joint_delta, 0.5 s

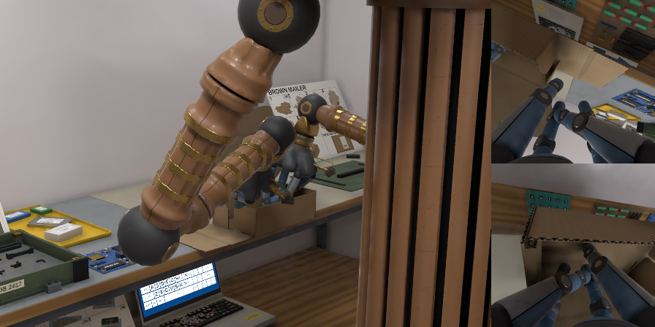R joints 47 36 -62 88 46 -93 -47, 724 -231 829, 12 28 -95, 35 89 30, 0, tips 0 26 162, 30 7 190, -1 34 190, -26 4 188. L joints 49 32 -106 124 -9 -92 49, 600 10 909, 71 -2 -71, -69 23 -69, 0, tips 0 -29 159, 32 -5 190, -1 -36 190, -32 -4 190. Torso joints 400. Base. Camera -886 924 1412, 82 -53 -23, -54 -84 1

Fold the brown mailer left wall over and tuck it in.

R496496496488493510499500t500501499i501497499m500498500r471492504 L371528665390552554492500t500499499i500500500m500503499r500500500 T499 B500500500
